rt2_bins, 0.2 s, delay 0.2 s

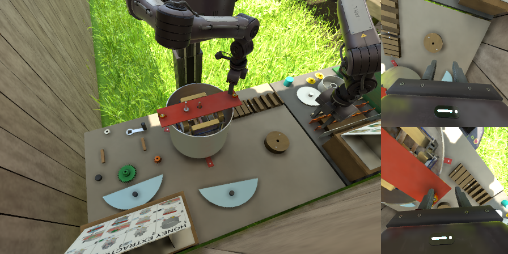R 307 90 287, 1 0 -100, -74 67 0, 52. L 604 315 325, -1 0 -100, 99 16 0, 39. Base. Camera 841 -281 945, -51 15 -85, 31 95 -1

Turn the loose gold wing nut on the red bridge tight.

0 140 138 128 128 128 128 136 128 128 128 128 128 128 164 128 128 128
